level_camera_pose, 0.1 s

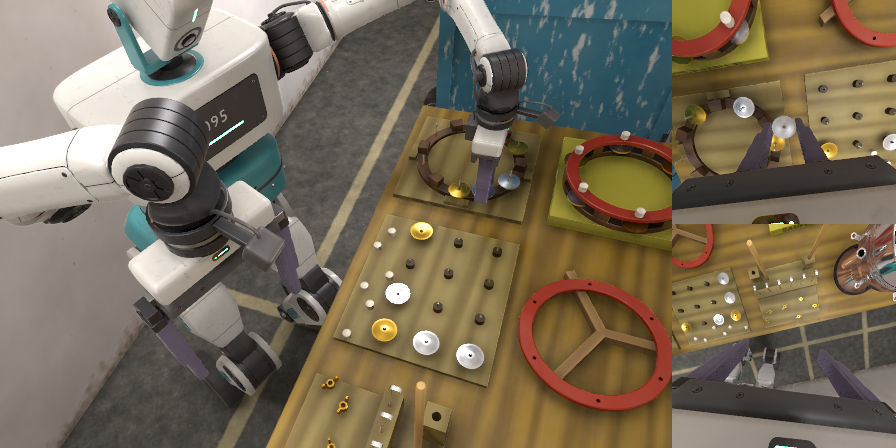R -157 502 287, 0 100 0, -69 0 -72, 128. L 209 746 693, 0 100 -1, -38 -1 -93, 43. Base. Camera 820, -8 76 64, 99 11 0
R461625322500600500431500428128 L552686423500600499462499407043 B500500500

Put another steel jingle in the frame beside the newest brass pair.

L554686436500600500462500407040
